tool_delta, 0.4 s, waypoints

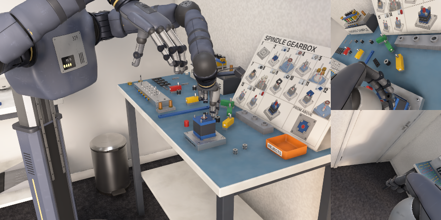R -25 192 730, 0 100 0, 87 0 -49, 96, tips 15 -12 123, 21 106 124, 4 106 125, -13 107 122, -28 104 102. L 138 461 1075, -1 100 0, -24 0 -97, 7, tips 16 -36 124, 24 -59 125, 6 -57 124, -10 -43 56, -22 -42 51. Base. Camera 575, -2 38 92, 100 5 0

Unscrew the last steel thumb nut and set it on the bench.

R500500500 L500501495500500500493t501491497i499507498m501502499r500501500l501500500 B500500500
